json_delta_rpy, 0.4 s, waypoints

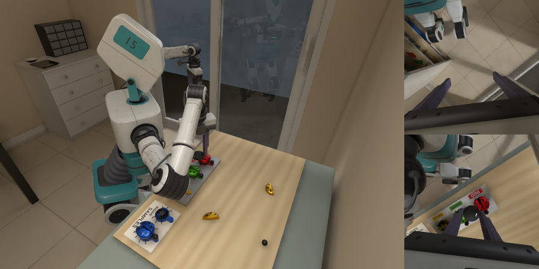R 219 -336 97, 0 1 -100, 100 -10 0, 48. L 440 200 89, 0 0 -100, 0 100 0, 128. Base. Camera -49 -956 672, 34 74 -58, 91 -42 -1

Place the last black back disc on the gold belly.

{"right": {"position": {"x": -51.1, "y": -38.3, "z": 0.4}, "rotation": {"roll": -0.6, "pitch": 0.3, "yaw": 27.6}, "grip": 0.29}, "left": {"position": {"x": 0.0, "y": 0.1, "z": -0.3}}, "base": {"forward": 0.0, "left": 0.1, "turn_left": 0.0}}
